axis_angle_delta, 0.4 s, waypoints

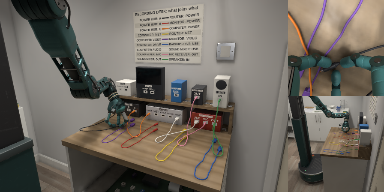R 504 105 6, -1 -1 -100, 4 100 -1, 21, tips 0 -19 137, 16 9 137, -16 9 136. Base. Camera -258 -480 430, 85 46 -26, 47 -88 -2

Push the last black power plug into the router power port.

position: 0.2 0.1 -0.6; rotation: 0.60 -0.36 0.71 0.7; gripper: 2.0; thumb: 0.0 0.0 0.0; index: 0.1 0.0 0.0; middle: 0.0 -0.1 0.0
base: 0.0 0.0 0.0
